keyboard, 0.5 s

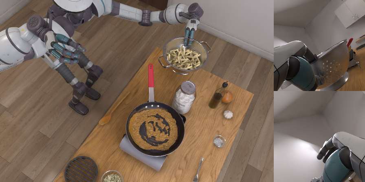R -211 855 689, 93 22 -29, -18 -43 -88, 56, tips 22 19 153, 30 95 155, 6 95 155. L 377 1297 1142, -14 70 -70, 14 71 69, 0, tips 23 -50 152, 32 -67 153, 6 -68 154. Camera 1479, 3 86 51, 100 -4 0

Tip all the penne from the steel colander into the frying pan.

R> d18 f10 s9 k7 q18 j5 x4 thumb 0 3 0 index 0 -1 0 L> d1 r105 s4 e2
